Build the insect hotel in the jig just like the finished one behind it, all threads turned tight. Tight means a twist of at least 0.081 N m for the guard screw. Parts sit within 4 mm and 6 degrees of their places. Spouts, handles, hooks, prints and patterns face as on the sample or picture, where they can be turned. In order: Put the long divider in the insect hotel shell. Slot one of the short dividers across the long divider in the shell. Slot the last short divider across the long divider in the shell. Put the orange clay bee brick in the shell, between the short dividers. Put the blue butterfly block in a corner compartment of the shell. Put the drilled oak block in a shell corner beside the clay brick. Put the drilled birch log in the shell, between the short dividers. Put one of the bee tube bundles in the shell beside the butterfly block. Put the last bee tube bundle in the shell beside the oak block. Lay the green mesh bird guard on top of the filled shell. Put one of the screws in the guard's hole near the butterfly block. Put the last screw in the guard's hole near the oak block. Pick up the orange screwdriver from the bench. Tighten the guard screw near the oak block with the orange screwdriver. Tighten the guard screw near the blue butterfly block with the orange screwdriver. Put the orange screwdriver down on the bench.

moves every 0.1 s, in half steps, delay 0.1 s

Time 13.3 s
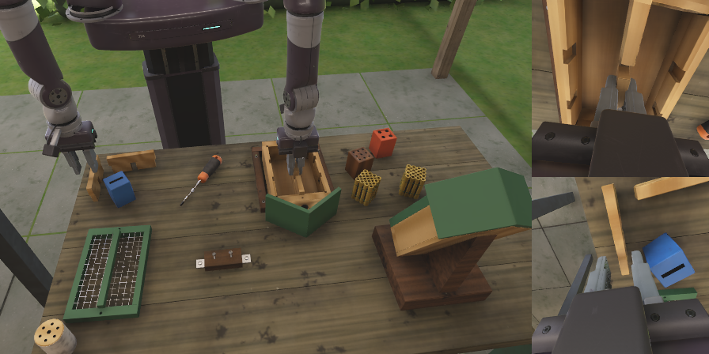C546 R391672424500600501599500517030e393545432 L522681430500600500401500489012e518555442

L499514502
hold
hold
L502500501500500500514
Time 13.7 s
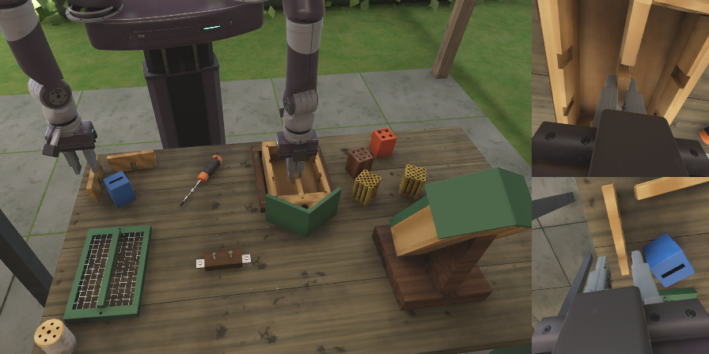C546 R391672425500600501599500517030e393545432 L522683430500600500401500489012e518556441

hold
L500500503
hold
R499500502
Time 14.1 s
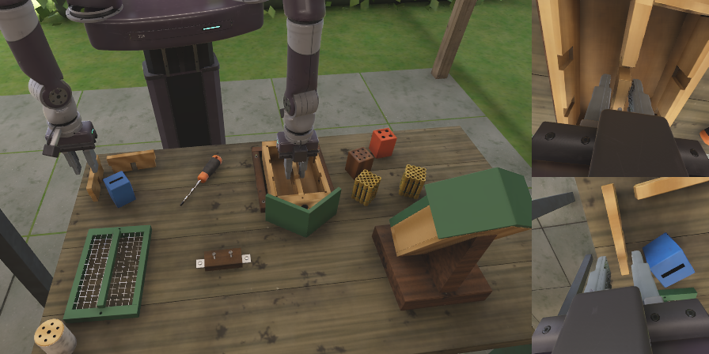C546 R391672424500600501599500517030e393545432 L522683430500600500401500489026e518557441

R500514500 L499488502
R501528498 L499476502
R503540500 L499458502
R502546501 L500442503
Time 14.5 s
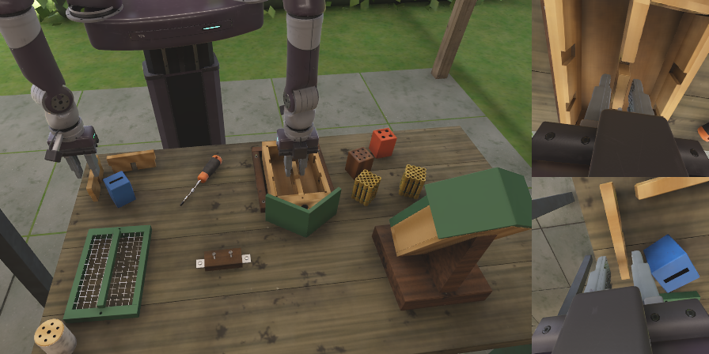C546 R392678424500600501599500517030e393551431 L522679430500600500401500489026e518552442

R500540500 L500432503
R499530502497500500477 L500434503
R500514503 L500450503
L500466503
